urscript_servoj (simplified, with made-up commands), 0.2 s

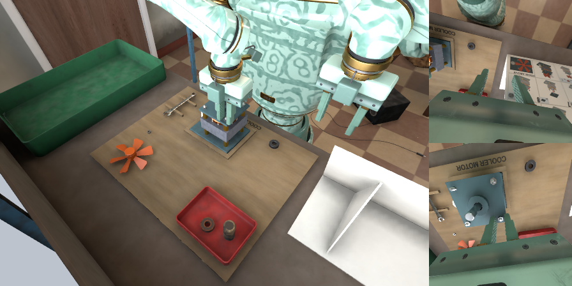R joints 126 5 -104 98 -96 91 -123, 434 38 950, 0 0 -100, -6 100 0, 17. L joints 150 66 -114 137 151 -109 103, 352 260 1011, 0 0 -100, -1 100 0, 52. Torso joints 226. Base. Camera 777 320 1375, -47 -44 -76, -66 75 -3
right: servoj([2.1909, 0.0954, -1.8103, 1.7140, -1.6743, 1.5862, -2.1493])
right: rq_move(216)
left: servoj([2.6183, 1.1469, -1.9975, 2.3883, 2.6384, -1.9091, 1.7916])
left: rq_move(134)
set_torso([0.226])
set_base([0.000, 0.000, 0.0000])

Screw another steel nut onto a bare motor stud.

right: servoj([2.1893, 0.0921, -1.8104, 1.7107, -1.6745, 1.5863, -2.1434])
right: rq_move(255)
set_base([0.000, 0.000, -0.0001])
